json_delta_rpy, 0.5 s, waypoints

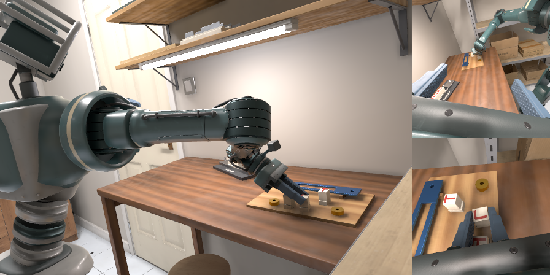R 345 -561 946, -2 -78 -62, -100 2 1, 25. L 445 104 1213, -23 -95 -20, -85 29 -43, 110. Base. Camera -405 -747 1266, 85 51 -17, 49 -86 -15

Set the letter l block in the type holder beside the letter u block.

{"right": {"position": {"x": 0.8, "y": 0.5, "z": 19.0}, "rotation": {"roll": 0.1, "pitch": 0.0, "yaw": 0.1}, "grip": 0.13}}
